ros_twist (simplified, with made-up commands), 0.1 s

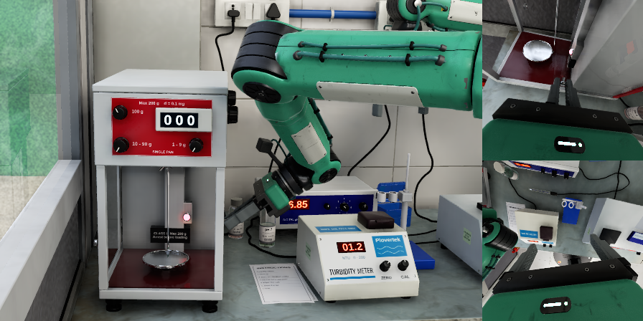R 616 38 335, 0 0 -100, 0 -100 0, 110. L 697 380 115, 34 72 -60, 90 -43 0, 12. Camera -404 935 498, 87 -45 -21, -46 -89 2

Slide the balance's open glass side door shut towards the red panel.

right_twist: {linear: {x: 0.000, y: 0.000, z: 0.000}, angular: {x: 0.00, y: 0.00, z: 0.00}}
right_gripper: {position: 0.110}
left_twist: {linear: {x: 0.000, y: 0.000, z: 0.000}, angular: {x: 0.00, y: 0.00, z: 0.00}}
left_gripper: {position: 0.009}
